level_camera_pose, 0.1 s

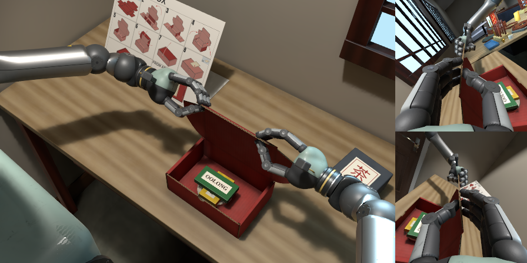R 139 724 554, -75 0 67, 53 -62 58, 0, tips 0 -9 144, 23 6 146, 0 6 146, -23 6 146. L -1 722 664, 83 -1 -56, -43 63 -64, 0, tips 0 9 144, 23 -6 146, 0 -6 146, -23 -6 146. Base. Camera 990, -1 78 63, 100 1 0
R535681388425500567553438558000t500500500i500500500m500500500r500500500 L500681416583499444457563436000t500500500i500500500m500500500r500500500 B500500500

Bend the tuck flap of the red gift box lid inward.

R533686385425500567528410532000t500521488i500488495m500488494r500488494 L498686413582500443477591466000t500478488i500512494m500511495r500511495
